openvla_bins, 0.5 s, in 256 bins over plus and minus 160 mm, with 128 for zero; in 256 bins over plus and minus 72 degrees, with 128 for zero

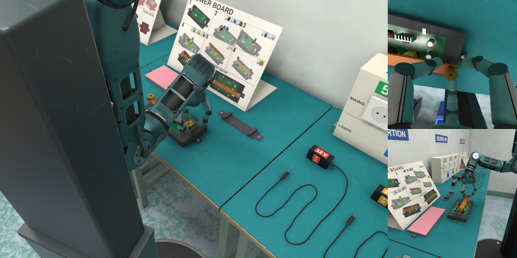R -9 -22 990, 5 72 69, 46 60 -65, 39, tips 0 -29 152, 25 14 152, -23 13 152. Base. Camera 754, -2 -71 -71

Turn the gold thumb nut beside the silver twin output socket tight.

125 131 126 128 83 86 61 128 128 128 128 128 128 126 129 128 128 128 128
